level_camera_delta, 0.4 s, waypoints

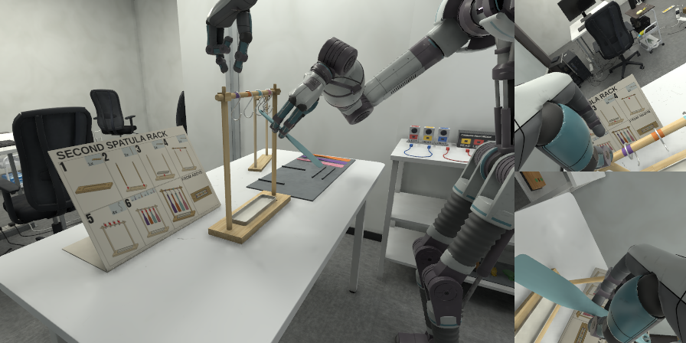R 74 143 839, -50 82 28, -48 0 -88, 15, tips 22 40 153, 30 76 154, 5 76 154. L -65 -30 762, 0 100 0, 89 0 -46, 7, tips 22 -38 153, 24 -77 155, 8 -54 93. Base. Camera 420, 0 30 95, 100 1 0

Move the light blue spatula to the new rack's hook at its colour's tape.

R484525510516499530485t500505499i500497499m500498499 L500500500500500500499t500500500i500500500m500499499 B500500500
